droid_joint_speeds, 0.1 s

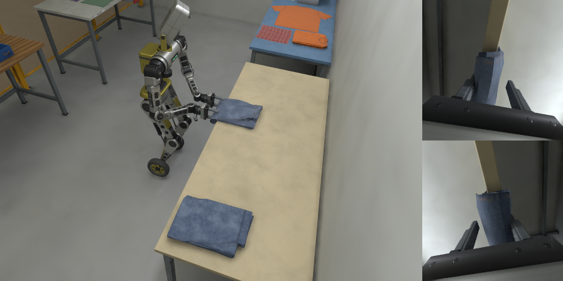R joints 6 19 -58 92 -81 -58 13, 459 -74 803, 100 -2 0, 0 1 -100, 62. L joints 3 18 -54 93 -84 -52 12, 461 78 805, 100 -1 -1, 1 0 100, 62. Torso joints 407. Base. Camera 863 -1660 2205, -18 67 -72, 95 31 4

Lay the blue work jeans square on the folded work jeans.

[-0.01, 0.01, 0.01, 0.04, 0.03, 0.00, -0.04, 0.52, -0.01, 0.00, 0.01, 0.04, 0.04, 0.01, -0.05, 0.53, 0.000, 0.000, 0.000, 0.00]
